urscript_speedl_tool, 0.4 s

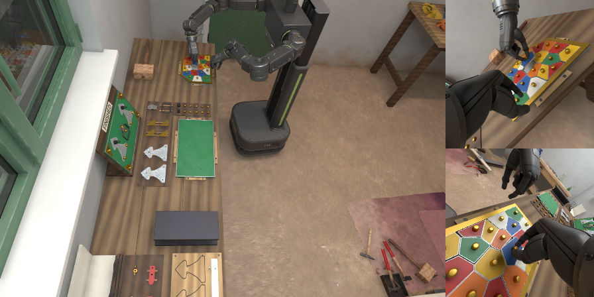R -36 1192 1500, 0 100 1, 29 1 -96, 1, tips 13 30 104, 13 50 105, 5 38 54, -9 35 48, -18 35 44. L 90 1175 1424, 1 100 0, 100 -1 -9, 10, tips 12 -23 105, 12 -55 106, 6 -36 62, -9 -34 56, -18 -33 50. Base. Camera 1251, 9 81 57, 99 -11 0

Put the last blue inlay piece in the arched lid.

speedl(in_tool([-0.004, 0.009, 0.032, 0.00, 0.00, -0.08]), a=5) # right
rq_move(255) # right
set_thumb([0.000, 0.000, 0.000]) # right
set_index([0.000, 0.000, 0.000]) # right
set_middle([0.000, 0.000, 0.000]) # right
set_ring([0.000, 0.000, 0.000]) # right
set_little([0.000, 0.000, 0.000]) # right
speedl(in_tool([-0.001, 0.001, 0.000, 0.00, 0.00, 0.00]), a=5) # left
rq_move(224) # left
set_thumb([0.000, 0.000, 0.000]) # left
set_index([0.000, 0.000, 0.000]) # left
set_middle([0.000, 0.000, 0.000]) # left
set_ring([0.000, 0.000, 0.000]) # left
set_little([0.000, 0.000, 0.000]) # left
set_base([0.000, 0.000, 0.000])
